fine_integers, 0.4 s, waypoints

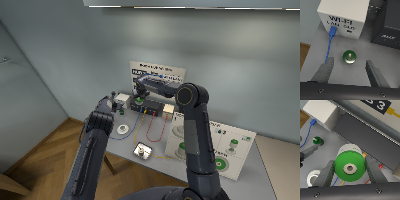R 695 -109 225, 44 6 -90, 10 -99 -2, 59. L 762 61 95, 52 -24 -82, -42 -91 0, 64. Base. Camera 56 -22 768, 73 -19 -66, -25 -97 0
69547,-10906,22459,-30199,-1499,-6979,5930,76246,6079,9525,28176,-6181,8805,6355,0,0,0

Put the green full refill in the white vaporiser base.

69552,-10906,22462,-30200,-1499,-6979,4957,78377,5185,6386,28175,-6192,8809,6355,-4,-2,-1
